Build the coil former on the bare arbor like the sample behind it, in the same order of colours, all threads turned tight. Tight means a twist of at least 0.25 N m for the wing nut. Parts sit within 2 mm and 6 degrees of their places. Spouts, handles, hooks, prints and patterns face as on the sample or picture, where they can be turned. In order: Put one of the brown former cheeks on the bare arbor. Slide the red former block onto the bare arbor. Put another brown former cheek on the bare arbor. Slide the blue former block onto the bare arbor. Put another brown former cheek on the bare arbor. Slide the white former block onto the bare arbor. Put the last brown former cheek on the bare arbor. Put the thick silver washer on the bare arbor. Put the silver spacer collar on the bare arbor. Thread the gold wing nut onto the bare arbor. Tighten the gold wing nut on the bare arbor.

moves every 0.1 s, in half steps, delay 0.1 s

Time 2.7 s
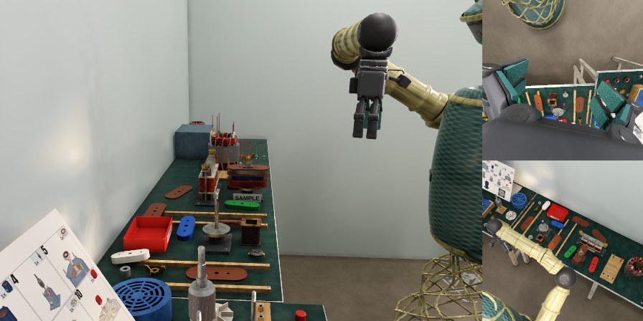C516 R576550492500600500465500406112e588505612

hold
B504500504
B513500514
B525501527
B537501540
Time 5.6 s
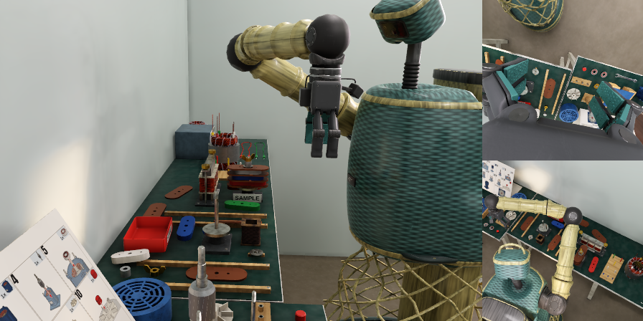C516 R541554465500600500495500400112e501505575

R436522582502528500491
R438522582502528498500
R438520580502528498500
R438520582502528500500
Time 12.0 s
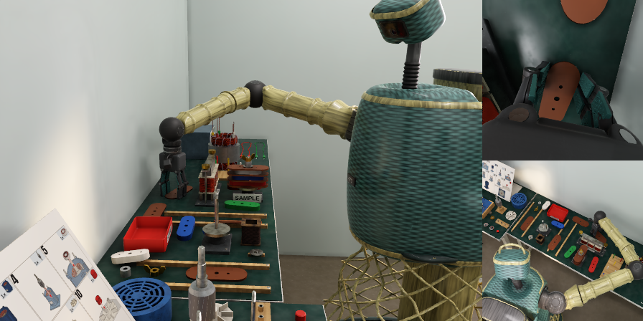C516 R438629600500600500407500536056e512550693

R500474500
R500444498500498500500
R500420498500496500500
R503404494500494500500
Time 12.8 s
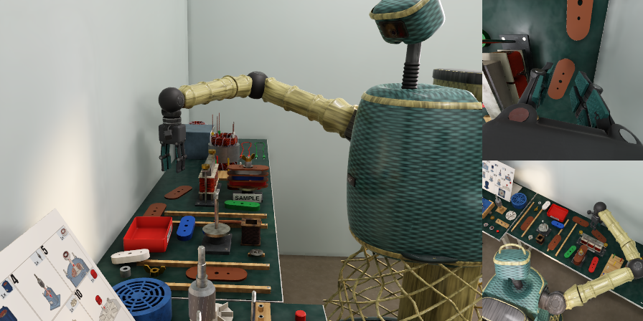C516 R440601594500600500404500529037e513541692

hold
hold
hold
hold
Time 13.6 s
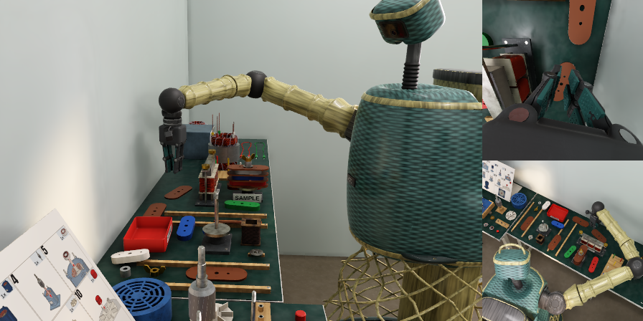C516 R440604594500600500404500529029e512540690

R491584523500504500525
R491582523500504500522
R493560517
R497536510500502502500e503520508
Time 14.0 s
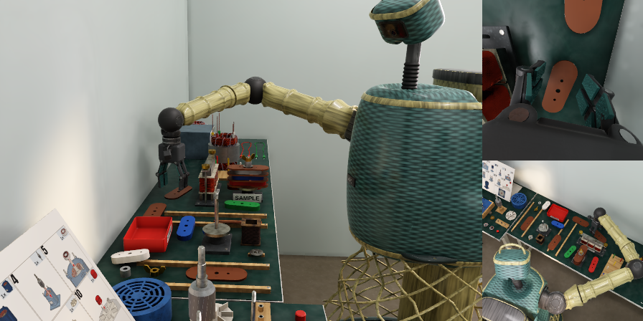C516 R438622599500600501405500532067e512546692

R499514504e503512507
Re501508504
hold
hold
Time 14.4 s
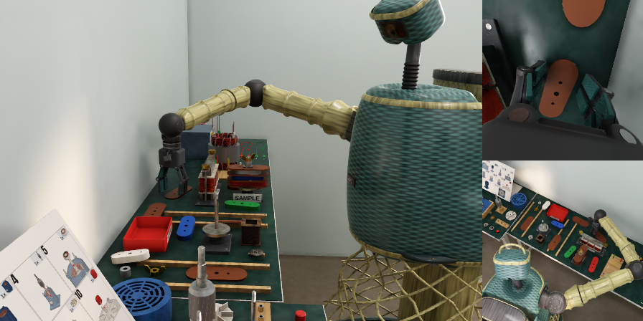C516 R438625600500600500405499532067e512549693

R500504498500502500500
R500508498500504500500
R502512498498504500500
R502514498498504500500
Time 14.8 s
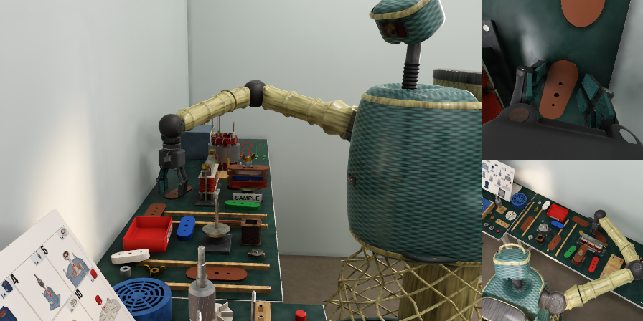C516 R438626600500600500406499534067e512550693

R500514498
R500510498
hold
R500500500
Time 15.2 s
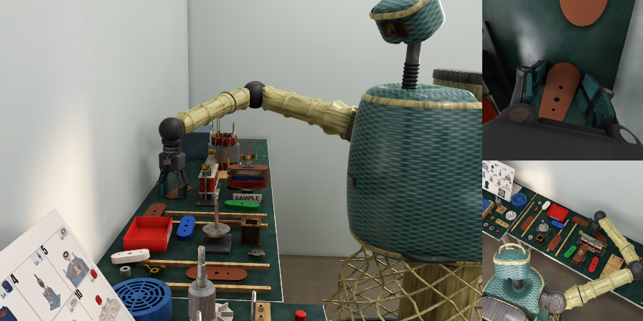C516 R438629600500600499407500536067e512551693

R500500500500500500483
hold
hold
hold
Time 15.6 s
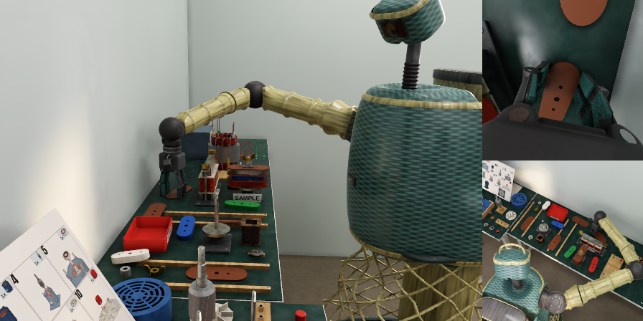C516 R438629600500600499407500536056e512551693

hold
R500502498500500500492
hold
hold
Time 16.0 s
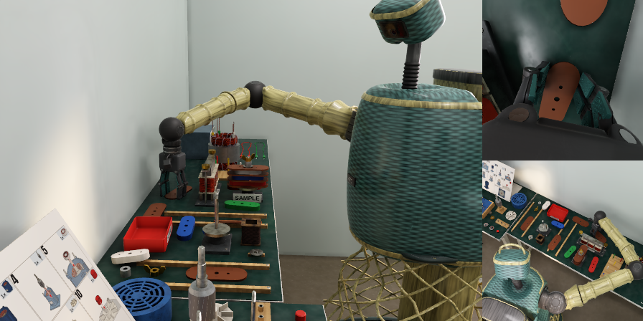C516 R438629600500600499407500536056e512551693

R500488500
R500472500
R500444498500498500500
R501422496502496500500
R501404494502494500500
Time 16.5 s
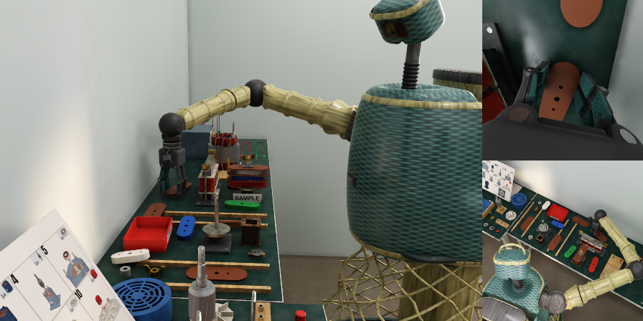C516 R438623600500600499406500535056e512548694

R504400484500492500500
R514410460500490500500
R524428435502490498500e481470465
R528446415502490498500
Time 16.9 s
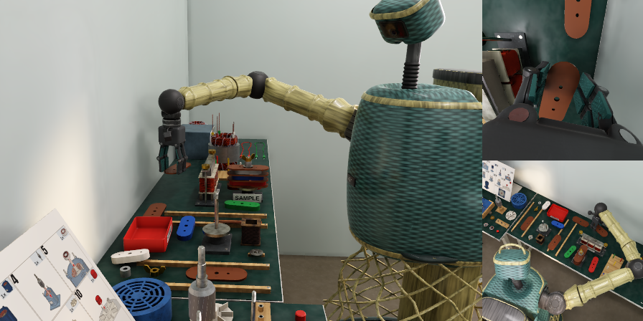C516 R439604597499600499405499531056e513540692

R531458408500490500500
R534464404498490500500
R534468404500490500500
R534474402500492500500
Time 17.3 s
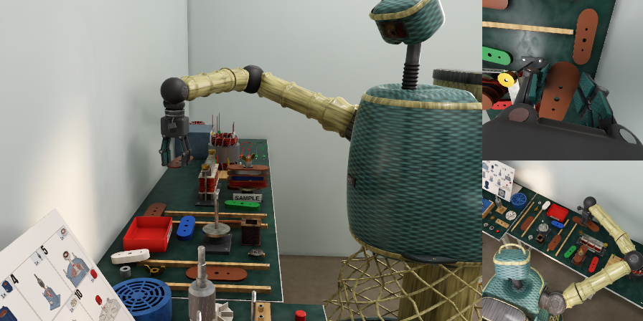C516 R446592576500600500402500522056e507533681

R536478402500492500500e469482437
R536480402498492500500
R534482402498490500500
R534480402500490500500
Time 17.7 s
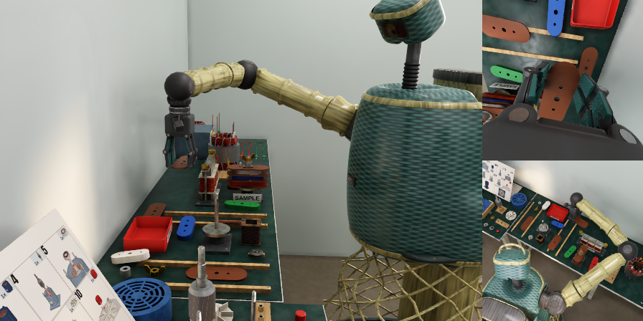C516 R454587555499600500401499516056e500528666

R535480400500492500500
R537484400500492500500e477486422
R534486404498490500500
R531492410498490500500
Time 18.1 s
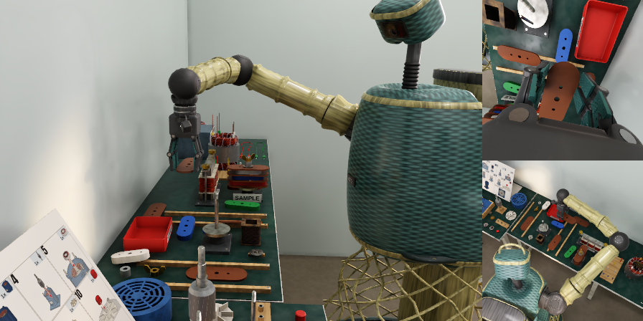C516 R461583533500600500400500509056e494523649

R530498419500492500500
R522508445500494500500
R510512471
R503510490
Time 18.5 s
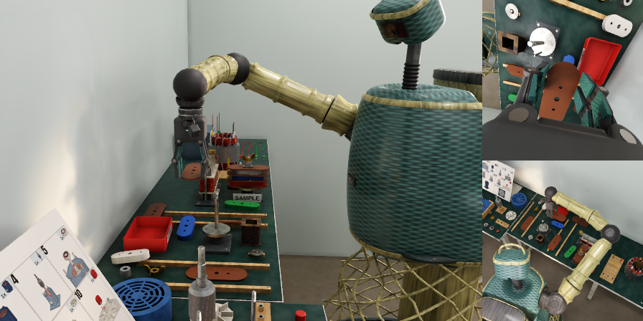C516 R467583516500600501400500503056e491521634

hold
hold
hold
hold
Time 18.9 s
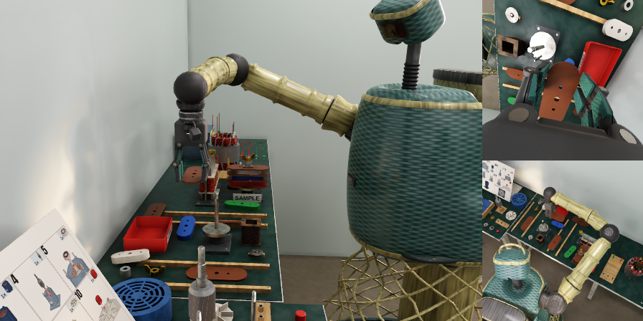C516 R468584515500600500400500502056e490522633

R509500493
R519500480
R533500464
R548502450
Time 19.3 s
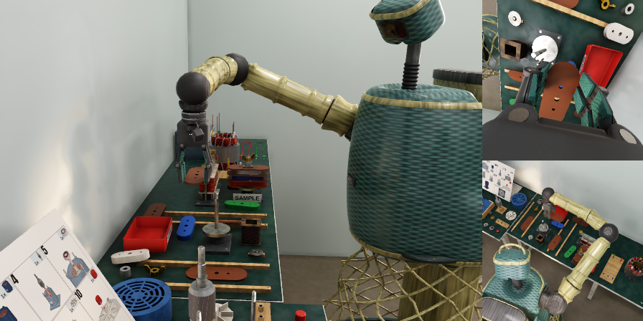C516 R470584512500600500400500502056e490521631

R555504443
R553504443e496496455
R543504454498500500500e496502461
R531508468
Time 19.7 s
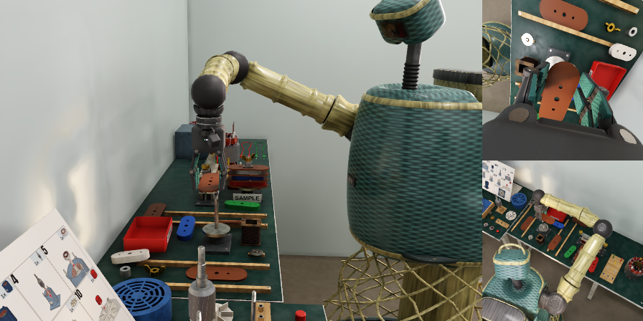C516 R481585500500600500400500502056e490519621

R518512484
R507514493
R502514498
R500514498
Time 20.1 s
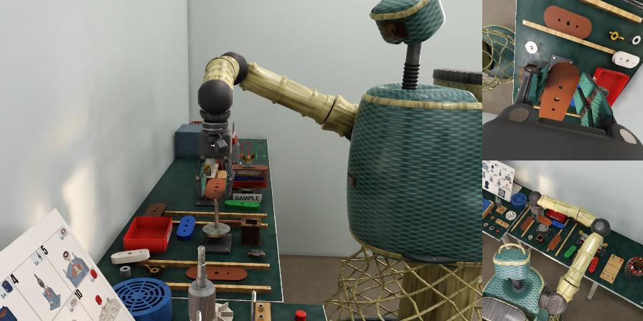C516 R485588497500600499400500503056e489520617

R500512500
R500510500
hold
hold
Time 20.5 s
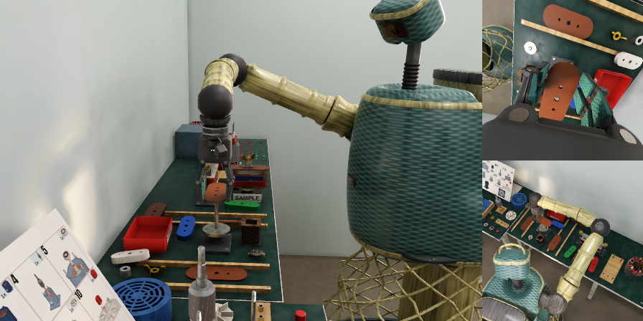C516 R485591497500600499400500503056e488522617

hold
R500506500
R500514500
R500516500500500502500
R500514500
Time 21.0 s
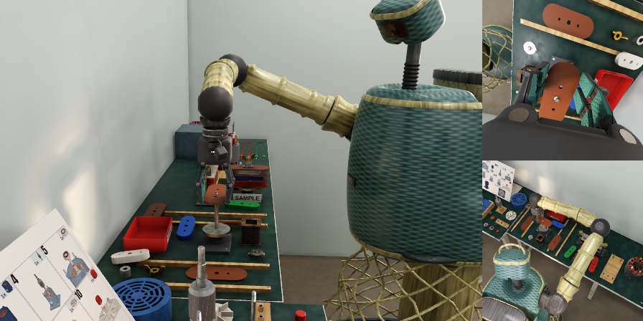C516 R485592497500600499400500503056e488522617

R502512500
R502510500
hold
hold
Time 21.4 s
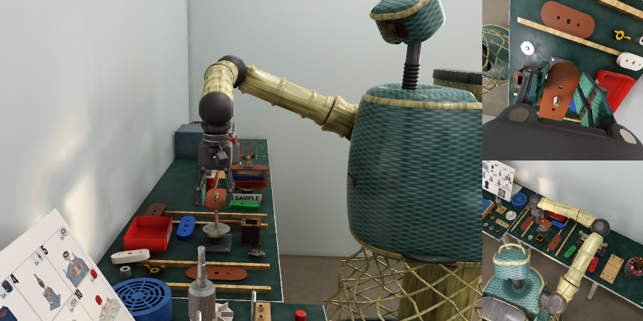C516 R485595497499600499400499503056e488523617

hold
R500512498
R500522498502500500500
R500528500
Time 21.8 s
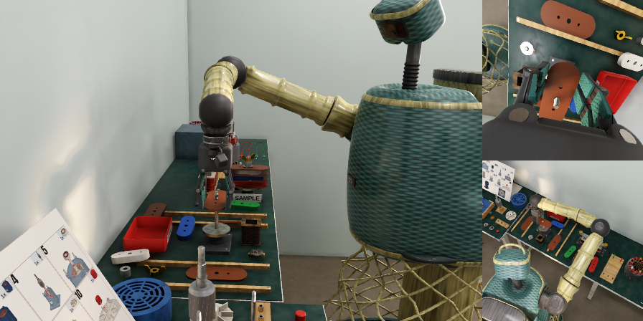C516 R485597497499600499400499503056e488524617

R500532500
R500544500
R500554500
R500556500
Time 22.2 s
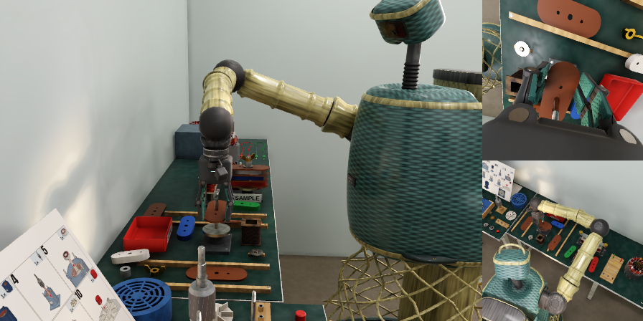C516 R485606497499600500400499503056e486527616

R500552500
R500538500e492526499
R500522500
hold
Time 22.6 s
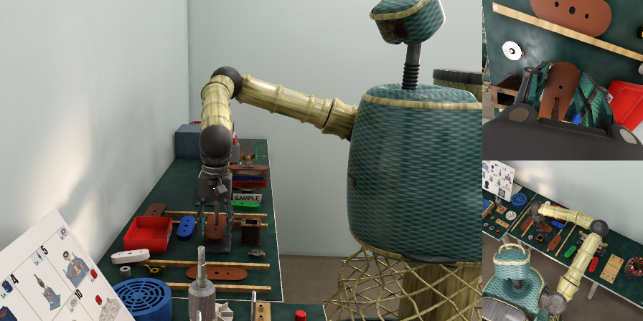C516 R484616497499600500400499503056e485533615

R502500500
hold
R500500500
R500500500500500498511
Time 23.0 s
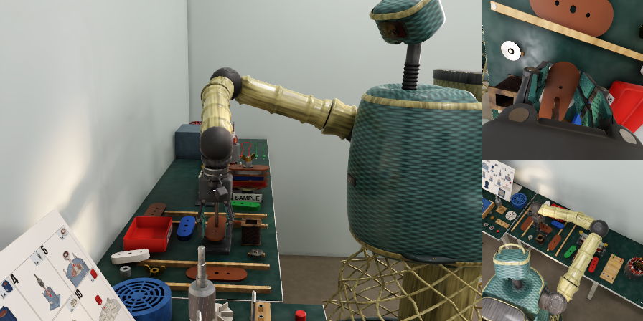C516 R485616497499600500400499503056e484533615

hold
hold
hold
R500496500
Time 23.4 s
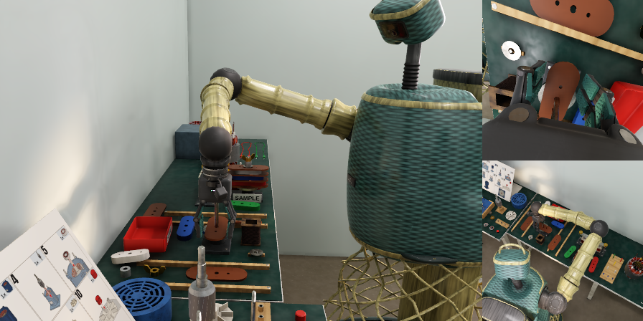C516 R485616497500600500400500502067e484534615

R500486500
R501474504
R506466531500508500500
R509462564500516500497
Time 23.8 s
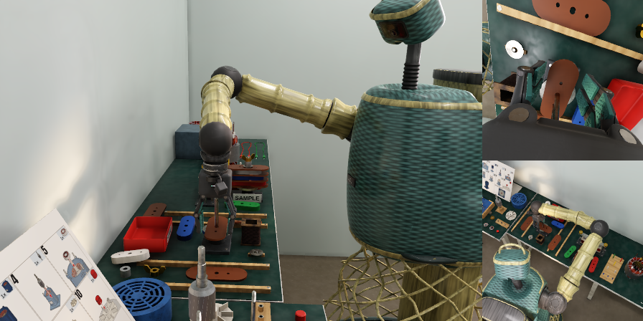C516 R485612498500600500400500503067e485532615

R512464589500522500500
R512466599500524500500
R513468603500524500500
R513466605500526498500e532486604
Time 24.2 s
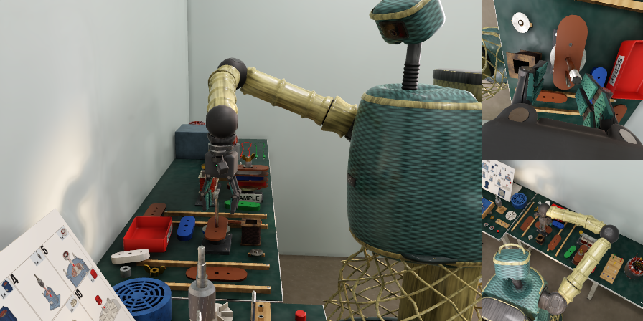C516 R487606514499600499402499517064e489526633

R513466605502526498500
R513468603502526498497
R515466603502526498500
R515466605500526498496
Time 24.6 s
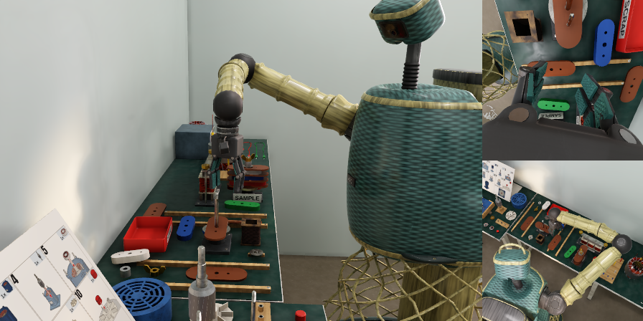C516 R490598540499600500408499538061e498522656

R513468605500526500500e556502601
R513468603502526498500
R513468603502524498500
R513466603502524498500
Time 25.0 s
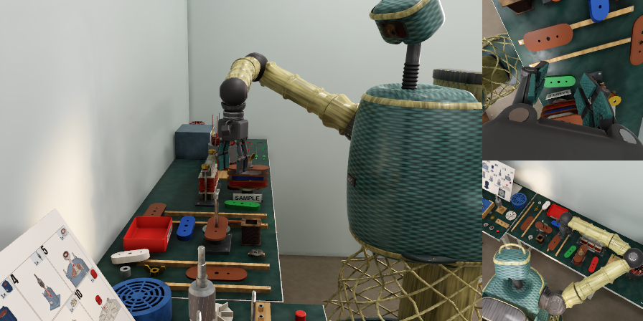C516 R493590563499600499417500555060e511521679

R513466605502526498500
R513468603502526500497e576522590
R513468603502526500500e577530586
R513470605502526498496e579532580
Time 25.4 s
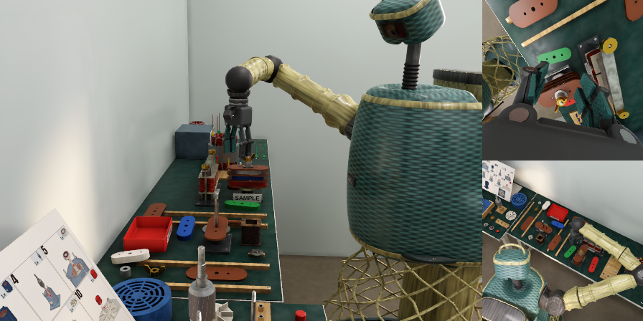C516 R497583585499600499429500570057e527524699

R513474607502528498500e582538576
R513482607502530498500
R513496607502534498500
R513514603502536498500
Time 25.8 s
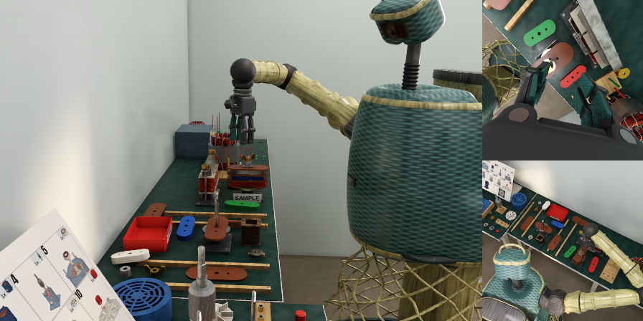C516 R500578609499600499446500584055e546533717

R512544587502538498500
R509574564502538500500
R505596535502534500500
R502602512502528500500
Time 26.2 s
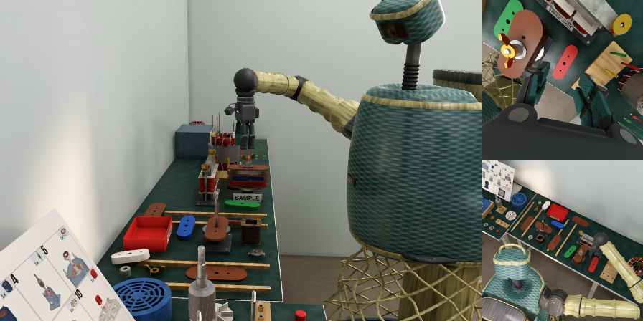C516 R502590626500600500471500596055e562547728

R500598502502522500500
R500592498500518500500
R502580498500514500500
R502566500500510500500
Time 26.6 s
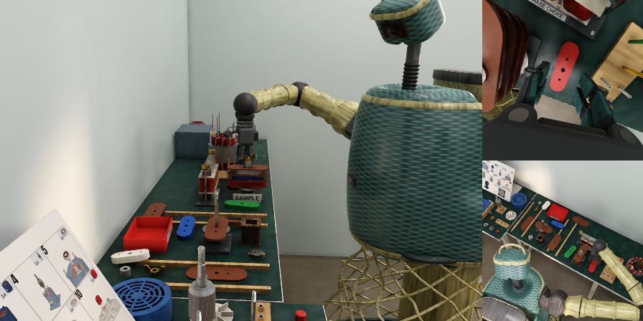C516 R502609626500600500486500599055e563553730

R500550500
R500534498500502502500
R502516498
hold
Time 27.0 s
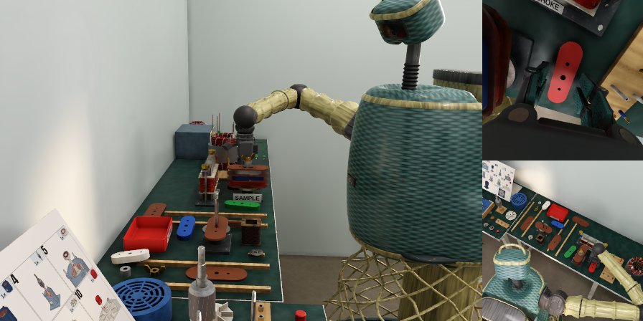C516 R502622626500600500491500600055e563556730

hold
hold
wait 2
R500506500
R500512500502500498500
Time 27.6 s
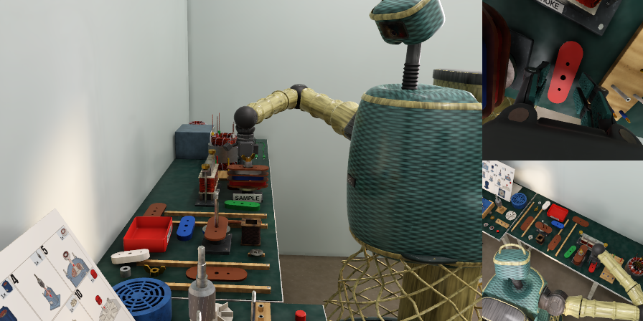C516 R502622626500600500491500600055e563556730

R502518500e494510499
R502520500
R502518502
R500512500
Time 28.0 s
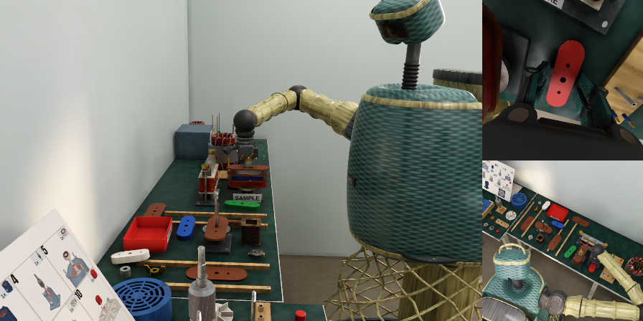C516 R502625626501600501491499600055e562558730

hold
hold
R500498498500500500473
hold
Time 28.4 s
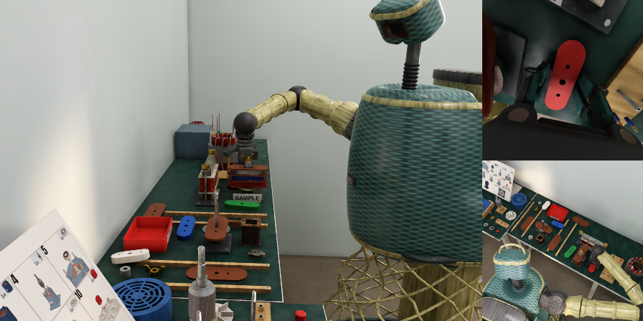C516 R502627627501600501491499600055e562558730

hold
R500500500
hold
hold
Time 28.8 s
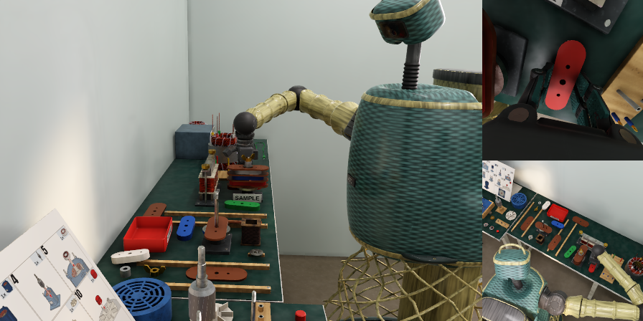C516 R502627627501600501491499600042e562558730

R500486500
R500468498
R500440498500494500500
R500416498500486500500
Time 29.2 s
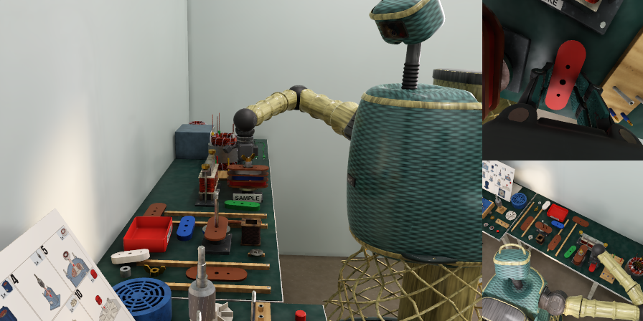C516 R502622627501600501490499600042e562557730

R500400498500478500500
R499392496500474500500
R498392488500470500500
R496396473500468498500
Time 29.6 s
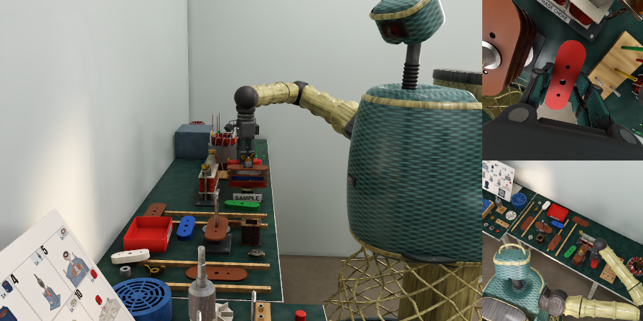C516 R502600626500600500474500596042e563552730

R492412444500466498500
R487430419500464500500e428432449
R486452403500464500500e418434440
R485468395500466500500e415434431
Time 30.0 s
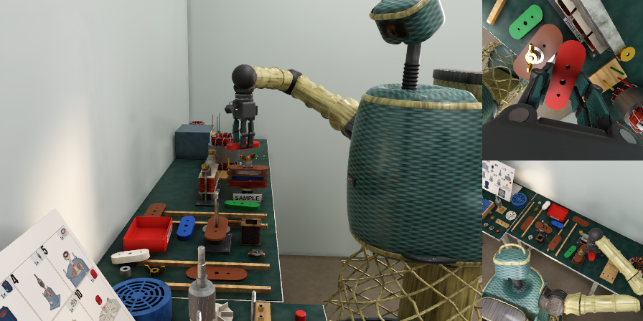C516 R501584615500600501452499588042e553539723

R483480391498468500500e416438423
R485490391498470500500e421448420
R485496391498472502500e423454416
R484500389498472502500e424460412
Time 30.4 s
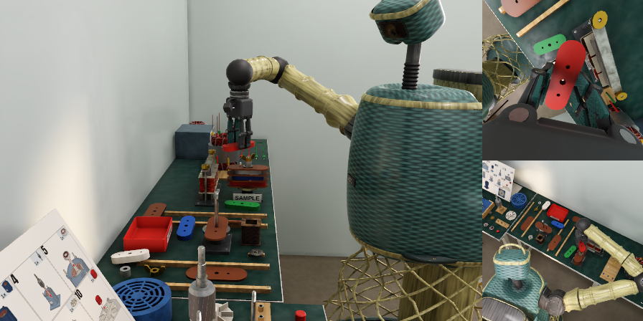C516 R497579592501600501432500573042e535526706

R484500389498474500500e427464407
R484500389498474500500e431472405
R484500389498472502500e435476404
R483502391498472502500e438482400
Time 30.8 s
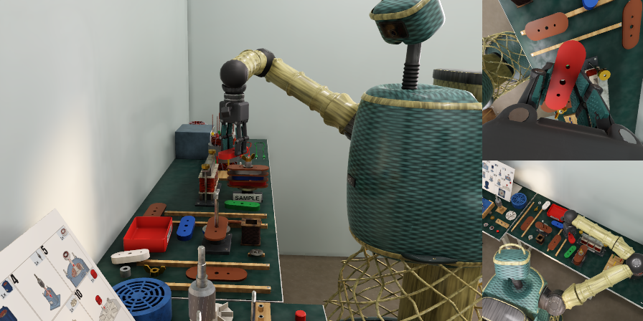C516 R493579565500600501417500555042e518517686

R483502391498474502500e444486399
R486502389498474500500e448490398
R486502389500472500500e452492396
R483502391500472502500e457496395
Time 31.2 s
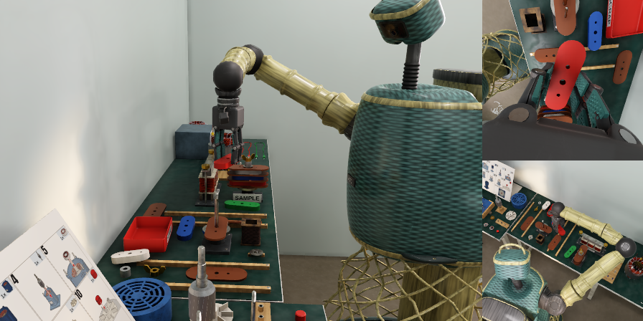C516 R490579544500600501408500539042e505514663

R483508391498472502500e460506397
R483512393498472502500e464510400
R484518399498472502500
R486522411498472502500
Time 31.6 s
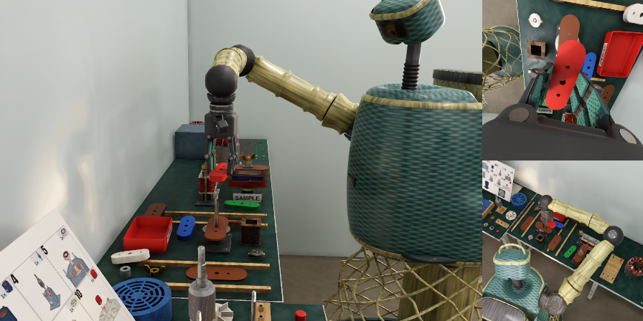C516 R487581518500600501401500516042e496514640

R490526442498480500500
R494524473498488500500
R495514493500494502500
R498506500500498502500
